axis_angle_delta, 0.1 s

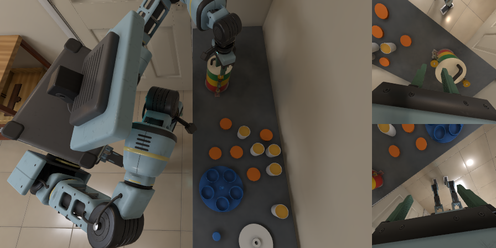R 361 57 294, 0 0 -100, 0 -100 0, 110. L 434 385 250, 0 0 -100, -66 75 0, 37. Base. Camera 523 -122 943, -18 30 -94, 93 37 -6

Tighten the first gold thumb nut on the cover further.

right position: 0.0 0.0 0.0
left position: -1.8 -1.8 3.1; rotation: -0.05 0.89 -0.45 0.3
base: 0.0 0.0 0.0
